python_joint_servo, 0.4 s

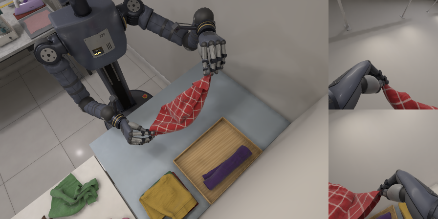R joints 20 0 -17 109 6 -33 65, 637 -28 1114, 60 78 -20, 77 -49 40, 0, tips 14 48 124, 23 52 126, 3 52 127, -13 47 122, -27 49 109. L joints 61 34 -13 100 59 -56 1, 656 207 1346, 71 -42 -57, -49 29 -82, 0, tips 14 -54 120, 22 -48 125, 2 -47 125, -13 -47 122, -28 -49 110. Torso joints 727. Base. Camera 936 -92 1835, -44 20 -88, 54 84 -8
right.servo_j([0.348, 0.008, -0.293, 1.898, 0.096, -0.568, 1.143])
right.gripper.move(0.000)
right.move_thumb(0.014, 0.048, 0.124)
right.move_index(0.023, 0.052, 0.126)
right.move_middle(0.003, 0.052, 0.127)
right.move_ring(-0.013, 0.047, 0.122)
right.move_little(-0.027, 0.049, 0.109)
left.servo_j([1.072, 0.601, -0.228, 1.744, 1.036, -0.977, 0.019])
left.gripper.move(0.000)
left.move_thumb(0.014, -0.054, 0.120)
left.move_index(0.022, -0.048, 0.125)
left.move_middle(0.002, -0.047, 0.125)
left.move_ring(-0.013, -0.047, 0.122)
left.move_little(-0.028, -0.049, 0.110)
torso.move(0.727)
base.move(0.000, 0.000, 0.000)

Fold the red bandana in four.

right.servo_j([0.495, 0.134, -0.417, 2.018, -0.065, -0.853, 1.187])
right.move_thumb(0.020, 0.083, 0.104)
right.move_index(0.018, 0.028, 0.114)
right.move_middle(0.005, 0.039, 0.119)
left.servo_j([0.875, 0.671, -0.146, 1.738, 1.129, -0.856, -0.125])
left.move_thumb(0.019, -0.077, 0.105)
left.move_index(0.019, -0.030, 0.116)
left.move_middle(0.005, -0.037, 0.119)
